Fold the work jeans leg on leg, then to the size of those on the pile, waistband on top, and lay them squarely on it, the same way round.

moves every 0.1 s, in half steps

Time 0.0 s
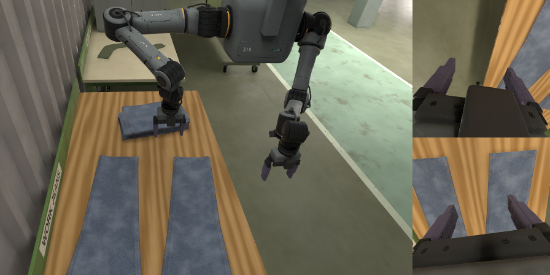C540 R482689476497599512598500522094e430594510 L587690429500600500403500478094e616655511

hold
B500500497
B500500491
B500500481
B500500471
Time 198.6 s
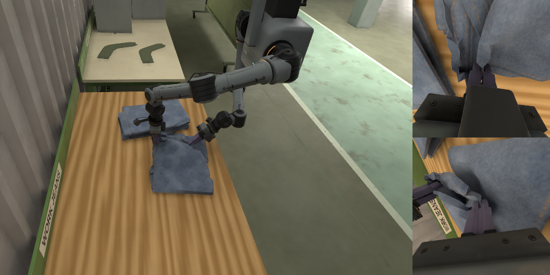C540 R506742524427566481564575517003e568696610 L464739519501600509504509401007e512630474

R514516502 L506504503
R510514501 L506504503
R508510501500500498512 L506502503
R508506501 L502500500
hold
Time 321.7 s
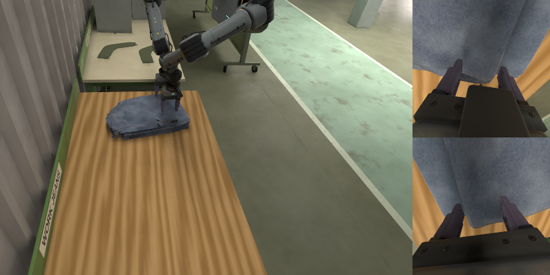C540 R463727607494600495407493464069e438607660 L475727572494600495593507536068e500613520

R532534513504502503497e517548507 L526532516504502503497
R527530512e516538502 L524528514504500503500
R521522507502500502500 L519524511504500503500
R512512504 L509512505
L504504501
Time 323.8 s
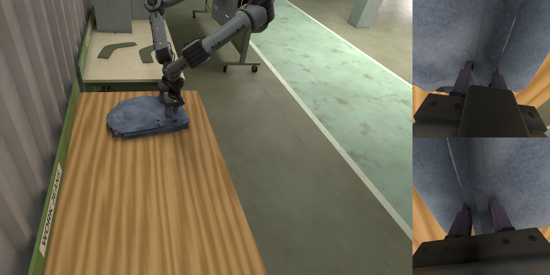C540 R464737607491599497407490465037e443618659 L476737573491599496593510536034e502620521

R494522501501500494490 L498522498501500496493
R490522499501498496500 L494522497
R496522501503498496493 L496522497503500496490
R494522501 L493522495
R494522501501500496490 L491524495501500496490
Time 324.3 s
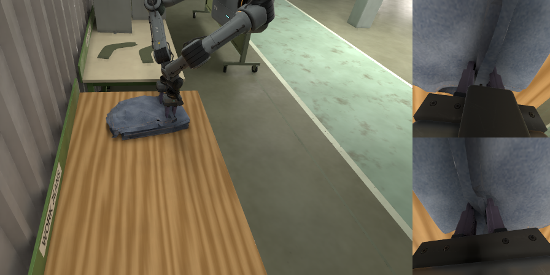C540 R462737606492600497407491464023e443617658 L475737573492600497593509536027e502619522

R492522501 L489522492500500498490
R490522501500502498490 L493522495500500498490
R486522500 L491524493500500500490
R488522502502500500492 L493524493500500500492
R488522502502500502492 L493524493500500500492
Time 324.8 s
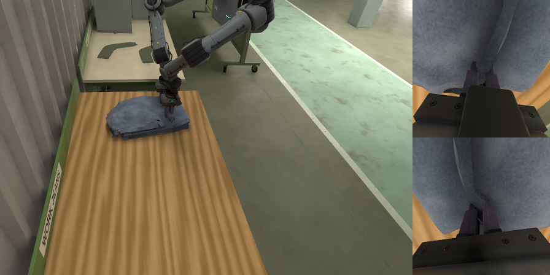C540 R462737605494600497407493464013e443617658 L473737572492600498593508535015e502619522

R489522504502502502494 L497524495498498498493
R489522504500502502494 L497524495498498500493
R489522504500500500494 L497524493500498500493
hold
R489522504502502502500
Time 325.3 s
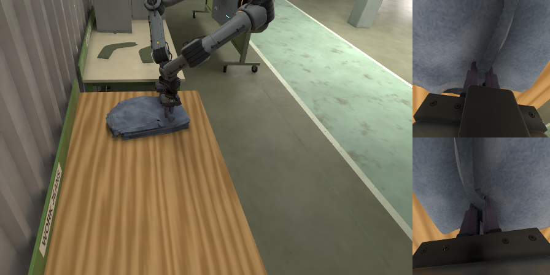C540 R462737605494600497407493464013e443617658 L473737572493600498593508535014e502619522

L497524493498500500500
hold
hold
R491516505 L497518495
R491510505502502498500 L499510496500498498500
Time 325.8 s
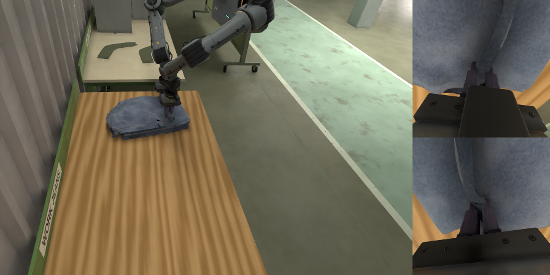C540 R462737605494600497407493464012e443617658 L473737572493600498593507535014e502619522

R493502507 L500504498501498496500
R495496507502500498500 L500498498499500496500e493494505
R499494508503500496500 L502494498499500496500e493490503
R503492507503502494500 L504490499501500496500e496490499
R505492505505502495495 L506490501503500494500
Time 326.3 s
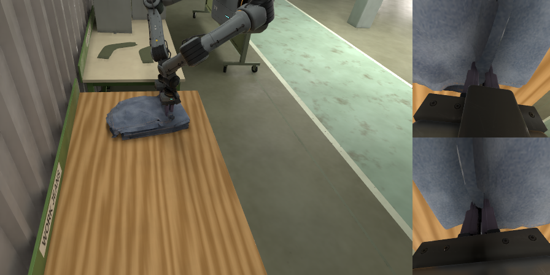C540 R462734606498600498407497465010e442615659 L473734573497600499593504535014e501617522

R507492505505500493500 L508490501503500490500
R510492503503500490500 L512490502503500490500
R511492506503500490500 L512492502503500490500
R516494504505500491500 L516496502503500490500
R518496505506500489500 L516496504503500490500
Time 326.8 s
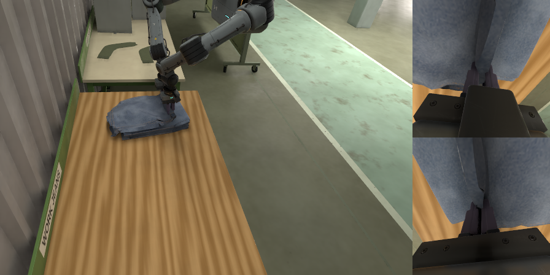C540 R464732606504600501407504464009e441614659 L476732573504600502593495535013e501616521

R517498507506500489500 L519498505504500488500
R519500507506500489500 L519500505504498488500
R521502507506500487500 L521502505504498488500
R523502507504498486500 L523502506504500488500
R523500507504498488500 L523500506504500488500
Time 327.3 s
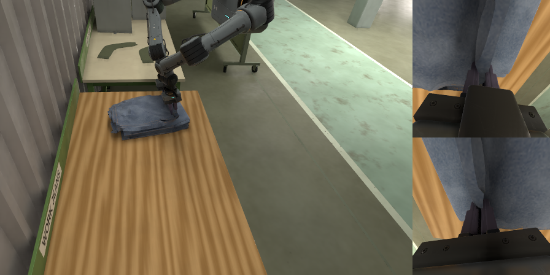C540 R468731608515599505408516464009e442614658 L481731574515599506592484536014e501616521

R523500507506500489500 L527500506504498488500
R525502506506500489500 L529502506504498488500
R523502506506498489500 L525502506503500490500
R519500505503498490500 L521502505503500490500
R518502505503500490500 L522502503503498490500
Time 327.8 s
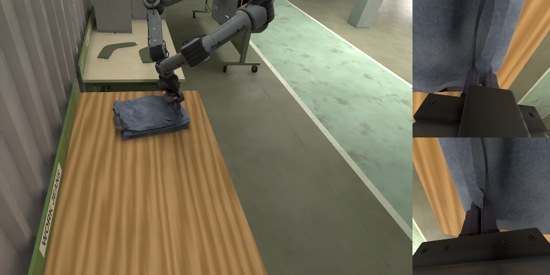C540 R474731609524597509410525464009e442615657 L487731576523597509590475536013e502618521

R516504504503500490500 L519504505503498490500
R514506504503498492500 L518506503503498490500
R514506504503498492500 L518506505503500492500
R514508504503498492500 L518508505503500492500
R514508504503498494500 L516508502503498492500
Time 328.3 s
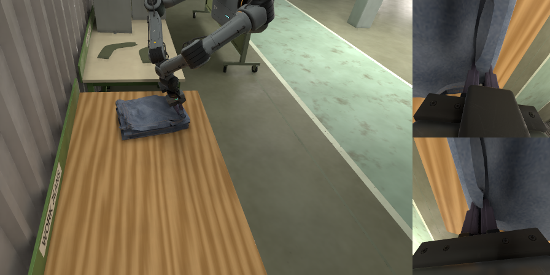C540 R477732610530595512413532463009e444617655 L490733577529595512588468536013e502620521

R512506504503498496500 L512506502503498494500
R508504501503500496500 L510504501
hold
hold
hold
R506500503500500500516 L510498501500500498511
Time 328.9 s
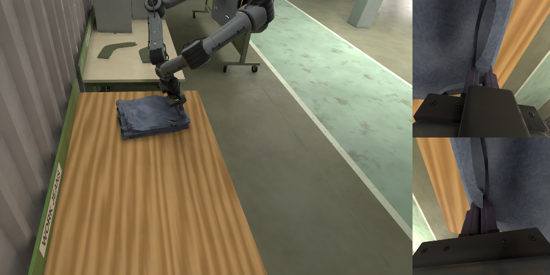C540 R478733610531594513413534464009e444618654 L491733577530594513587467537013e503620521

R511498506500500500530 L516496504500500498525
R515496506 L518496505
R517496507500500498540 L518496505500500498535
R515494506500500498539 L513494506
R511494506500500500535 L513496508500500500517
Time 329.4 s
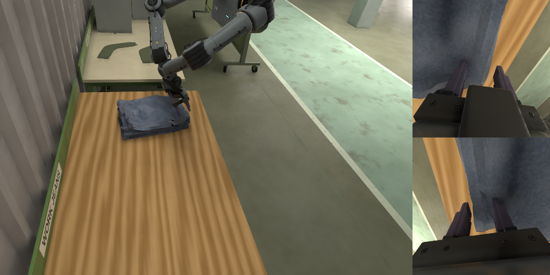C540 R481732611532594513413534463041e444618656 L495732578531594514587466536052e504620520

R510496503 L511496506e498496500
R510496503 L510496503
R506498503 L504498503
R502500500 L502500500
hold
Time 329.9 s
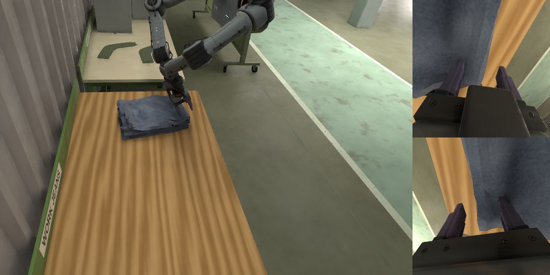C540 R483731612531594513413534463062e444618657 L497731579531594514587466536062e504620519

hold
hold
R496486499500500502504 L498490500498500502503
R492470499499500506509 L496478499497500504506
R486462496497500508500 L492470497497500506500
R484460496497500508512 L492468497497500506510
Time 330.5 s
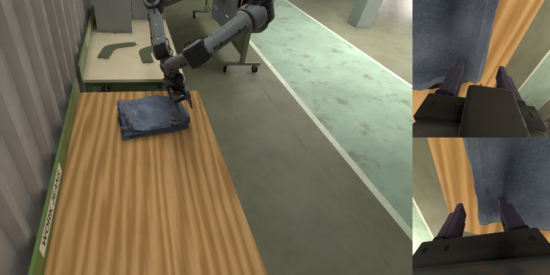C540 R482726612528595512412530463064e442614658 L496727579529595512588469537062e504617518

R481460495495500507500 L488466496497500506500
R477464493491500507500 L487464494497500508505
R471466490489502504500 L485464492495500507500
R467466489489502504505 L481464491493502505500
R462466486489502506500 L477464489491502505500
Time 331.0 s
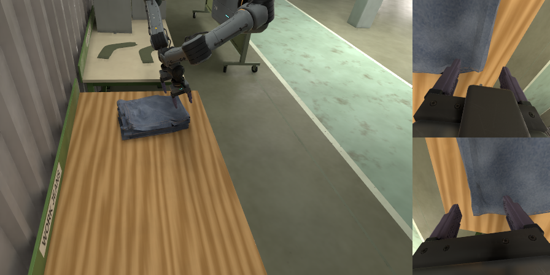C540 R474715609522597504410522462079e438607665 L492717577523597508589476538075e502611515

R456464483487502506503 L475462488491500505505
R452466483487502506500 L472462486491500505500e483466504
R444466482487502508500 L468462485491502507503
R440468479487502508500 L464462483491502507500
R439472477487500506505 L464464481491500507503
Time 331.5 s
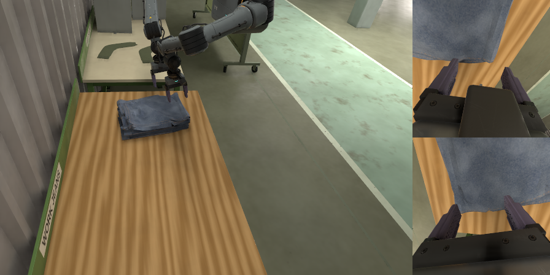C540 R460706604515598491408511462082e435599672 L484706573517599499591485539083e498603515

R435474474487502506500 L461466480491500505500
R431476476487502506500 L459470478491500505500e482462511
R429480475487502506500 L457472477491500507500e482458511
R427484473487502506505 L457474477491502507505e486466510
R429486473487502506500 L459476478493502505500e486468514
